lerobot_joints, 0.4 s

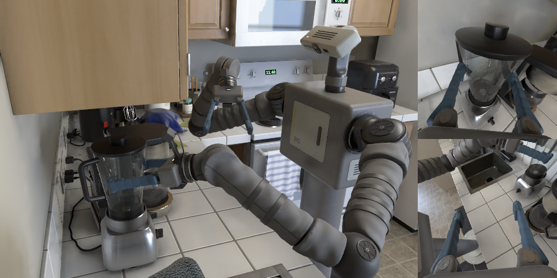R joints 58 35 -17 144 -129 118 -16, 363 -67 1191, 31 72 -62, 92 -39 0, 124. L joints 60 36 -46 103 -138 53 -1, 703 64 1160, 72 -64 -27, -67 -74 0, 107. Camera 811 843 1559, -36 -86 -37, -92 38 1
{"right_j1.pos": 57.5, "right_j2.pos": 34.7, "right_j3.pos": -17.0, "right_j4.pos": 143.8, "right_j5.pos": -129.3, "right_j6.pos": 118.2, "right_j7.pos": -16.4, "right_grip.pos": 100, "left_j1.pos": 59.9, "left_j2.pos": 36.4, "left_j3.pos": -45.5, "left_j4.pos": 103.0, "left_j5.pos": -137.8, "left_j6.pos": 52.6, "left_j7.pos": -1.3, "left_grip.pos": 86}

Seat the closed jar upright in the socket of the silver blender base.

{"right_j1.pos": 57.5, "right_j2.pos": 34.7, "right_j3.pos": -17.0, "right_j4.pos": 143.8, "right_j5.pos": -129.3, "right_j6.pos": 118.2, "right_j7.pos": -16.4, "right_grip.pos": 100, "left_j1.pos": 58.3, "left_j2.pos": 36.6, "left_j3.pos": -45.4, "left_j4.pos": 103.3, "left_j5.pos": -138.3, "left_j6.pos": 51.2, "left_j7.pos": -1.3, "left_grip.pos": 79}
